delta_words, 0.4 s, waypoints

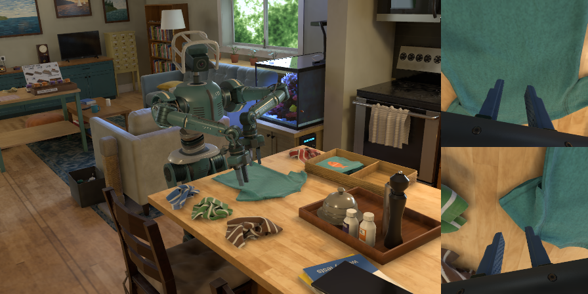R 62 754 1685, 17 98 -14, 53 3 84, 32. L 125 755 1895, 13 98 -16, 96 -8 25, 32. Base. Camera 843, -2 33 94, 100 5 0

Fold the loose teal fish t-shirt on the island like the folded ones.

R left 24 down 7 away 8 tipaway 2 cw 17 tipright 3 L left 147 down 11 away 33 ccw 17 tipleft 3 B500500500
